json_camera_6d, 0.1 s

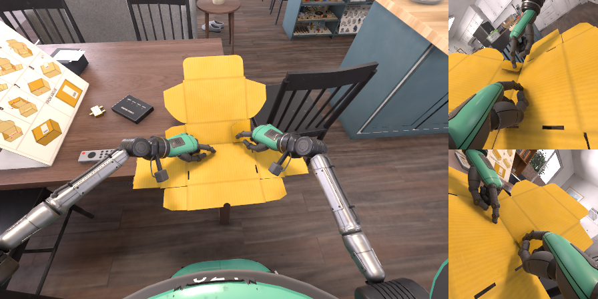R 96 -4 686, -21 36 91, -64 -75 15, 0, tips 33 78 95, 29 110 121, 6 40 64, -10 38 59, -22 37 55. L -96 34 686, 19 45 87, -81 57 -12, 0, tips 33 -78 95, 29 -113 120, 5 -40 64, -10 -38 58, -22 -38 54. Base. Head -4 50. Camera 1323, 1 -58 -82
{"right": {"position": [0.096, -0.004, 0.686], "rotation": [-0.737, 0.553, -0.388, -0.643, -0.751, 0.149], "gripper": 0.000, "thumb": [0.033, 0.078, 0.095], "index": [0.029, 0.110, 0.121], "middle": [0.006, 0.040, 0.064], "ring": [-0.010, 0.038, 0.059], "little": [-0.022, 0.037, 0.055]}, "left": {"position": [-0.096, 0.034, 0.686], "rotation": [0.548, 0.686, -0.479, -0.814, 0.569, -0.117], "gripper": 0.000, "thumb": [0.033, -0.078, 0.095], "index": [0.029, -0.113, 0.120], "middle": [0.005, -0.040, 0.064], "ring": [-0.010, -0.038, 0.058], "little": [-0.022, -0.038, 0.054]}, "base": [0.000, 0.000, 0.000], "head": [-0.071, 0.872]}

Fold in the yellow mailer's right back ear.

{"right": {"position": [0.106, -0.007, 0.681], "rotation": [-0.700, 0.583, -0.411, -0.673, -0.732, 0.106], "gripper": 0.000, "thumb": [0.032, 0.078, 0.094], "index": [0.029, 0.110, 0.122], "middle": [0.006, 0.040, 0.064], "ring": [-0.010, 0.038, 0.059], "little": [-0.021, 0.037, 0.055]}, "left": {"position": [-0.100, 0.048, 0.699], "rotation": [0.545, 0.690, -0.476, -0.829, 0.528, -0.183], "gripper": 0.000, "thumb": [0.033, -0.078, 0.095], "index": [0.026, -0.089, 0.126], "middle": [0.005, -0.040, 0.064], "ring": [-0.010, -0.038, 0.059], "little": [-0.022, -0.038, 0.054]}, "base": [0.000, 0.000, 0.000], "head": [-0.072, 0.871]}
